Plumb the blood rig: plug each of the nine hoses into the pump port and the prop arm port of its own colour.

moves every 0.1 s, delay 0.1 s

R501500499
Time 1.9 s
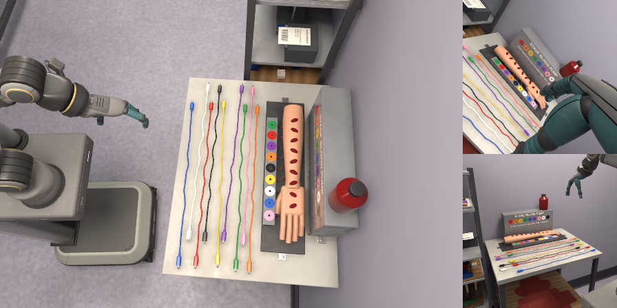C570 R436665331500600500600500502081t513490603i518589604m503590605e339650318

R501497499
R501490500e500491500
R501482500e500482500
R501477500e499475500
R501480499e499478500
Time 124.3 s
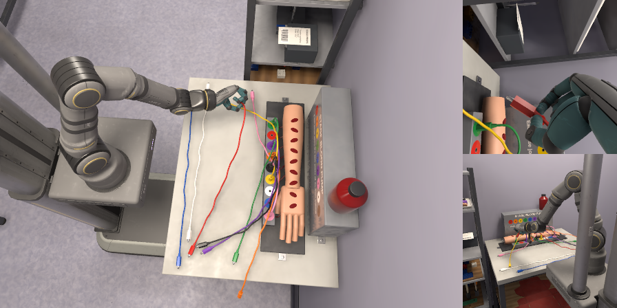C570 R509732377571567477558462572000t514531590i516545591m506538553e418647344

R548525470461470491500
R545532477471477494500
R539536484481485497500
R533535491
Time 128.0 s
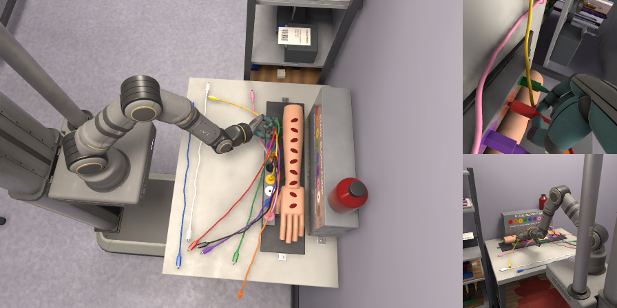C570 R534754365587546483524491597000t513532590i516546591m506538553e446666345

hold
hold
R499507498
R500504499
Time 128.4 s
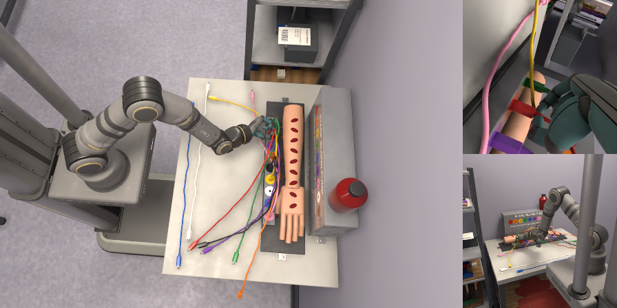C570 R533755365587546483524490597000t513533590i516546591m506538553e447667346

R500502500
R500500500
R500499500
hold
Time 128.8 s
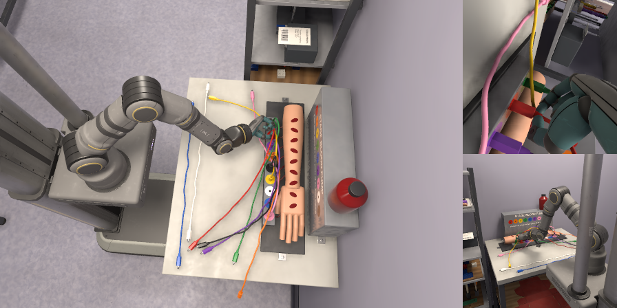C570 R533755365587546483524491597000t513533590i516546592m506538552e446666346

hold
hold
Rt505522483i505479483m500500501
Rt504512491i503488491m500499504
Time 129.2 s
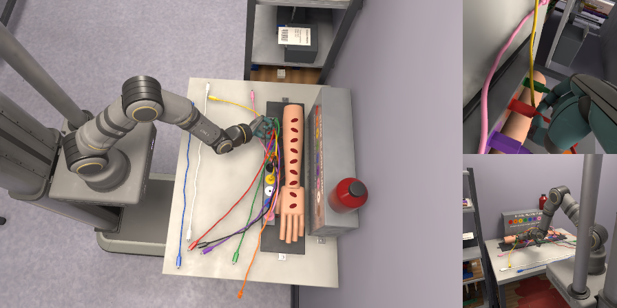C570 R534755365587546482524491597000t513533590i516546592m506538552e446666346

Rt502499498i500501498m500498507
Rt501494500i499507500
Rt501494500i499508500m500500503
Rt501495501i499507501m500500502
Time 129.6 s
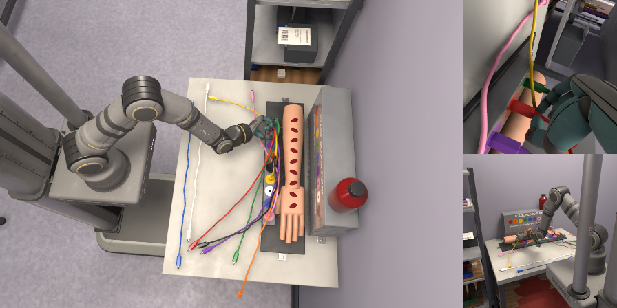C570 R533755365587546482524492597001t514529590i515549591m506536559e446666346

Rt500498501m500500502
Rm500501503
R495497501
R486492503i500501501
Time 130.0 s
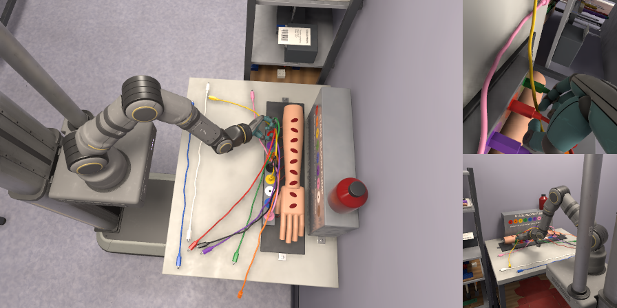C570 R533755365587547482524492597006t514526591i515554591m506536561e446666346

R479483503504504500500
R476472500509510499500i500498500
R476459497518520498500
R476447493526530497500
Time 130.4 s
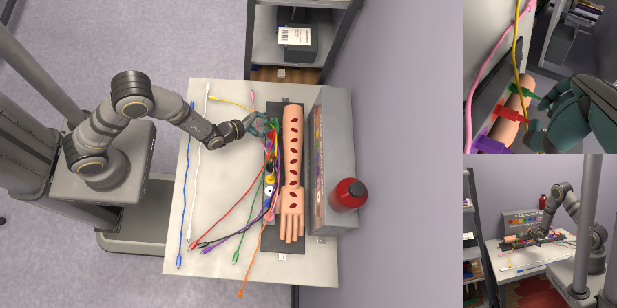C570 R527749366586547480530486594007t514526591i515554592m506537562e442661346

R476447491532539495500
R476458490533544494500
R476475489531548495500
R476489488529550497500
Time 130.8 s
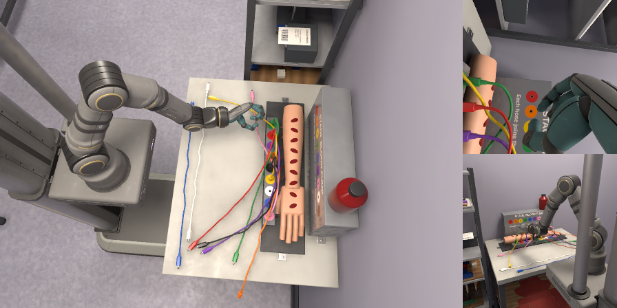C570 R519733363576553463562455564006t514526591i515553592m506537562e429652345

R475497487528552500500
R474501486527552504500
R474502485529551509500
R474503485531548512500
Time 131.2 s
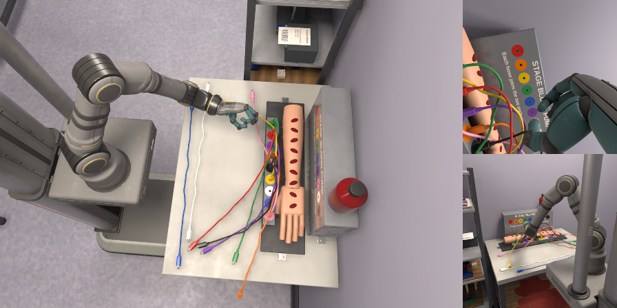C570 R510731358549568445583444503006t514526591i515553592m506537562e426652350

R475502484534547512500
R476502483535546509500
R476501481535547505500
R476502480534547501500
